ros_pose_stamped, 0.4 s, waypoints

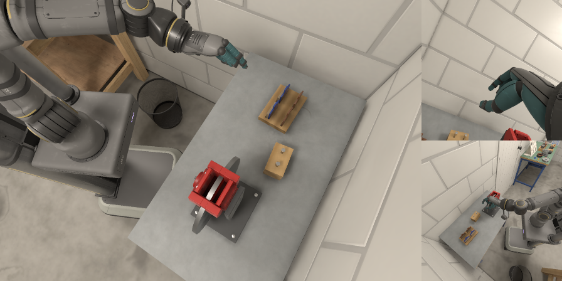R 542 112 406, 64 0 -77, 66 -50 55, 17, tips 12 18 105, 13 60 106, 5 36 62. Base. Camera 564 -221 846, -12 33 -94, 99 12 -9
pose: {position: {x: 0.5415, y: 0.1118, z: 0.4063}, orientation: {x: 0.815, y: 0.469, z: 0.296, w: 0.169}}
gripper: {position: 0.0171}
thumb: {thumb_x: 0.0123, thumb_y: 0.0182, thumb_z: 0.1047}
index: {index_x: 0.0126, index_y: 0.0596, index_z: 0.1057}
middle: {middle_x: 0.0048, middle_y: 0.0362, middle_z: 0.0618}
base: {forward: 0.0000, left: 0.0000, turn_left: 0.000}

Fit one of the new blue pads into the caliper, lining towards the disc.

pose: {position: {x: 0.5398, y: 0.1085, z: 0.4074}, orientation: {x: 0.815, y: 0.468, z: 0.298, w: 0.169}}
thumb: {thumb_x: 0.0124, thumb_y: 0.0182, thumb_z: 0.1047}
index: {index_x: 0.0124, index_y: 0.0599, index_z: 0.1057}
middle: {middle_x: 0.0047, middle_y: 0.0362, middle_z: 0.0619}
base: {forward: 0.0102, left: 0.0132, turn_left: 0.000}
